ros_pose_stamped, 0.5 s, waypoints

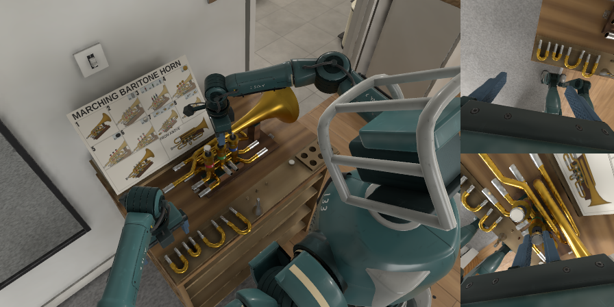R 546 -1 210, 0 0 -100, 93 -38 0, 21. L 349 329 247, 1 0 -100, 0 -100 0, 110. Base. Camera -20 396 1037, 48 -37 -80, -64 -77 -3
right_pose: {position: {x: 0.5464, y: -0.0011, z: 0.2104}, orientation: {x: 0.830, y: 0.557, z: 0.000, w: 0.001}}
right_gripper: {position: 0.0215}
left_pose: {position: {x: 0.3491, y: 0.3286, z: 0.2473}, orientation: {x: 1.000, y: 0.000, z: 0.004, w: 0.002}}
left_gripper: {position: 0.1100}
base: {forward: 0.0000, left: 0.0000, turn_left: 0.000}

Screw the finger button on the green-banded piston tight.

right_pose: {position: {x: 0.5459, y: -0.0006, z: 0.2112}, orientation: {x: 0.830, y: 0.558, z: -0.001, w: 0.001}}
right_gripper: {position: 0.0365}
left_pose: {position: {x: 0.3491, y: 0.3285, z: 0.2474}, orientation: {x: 1.000, y: 0.000, z: 0.000, w: 0.000}}
base: {forward: 0.0000, left: 0.0001, turn_left: 0.000}
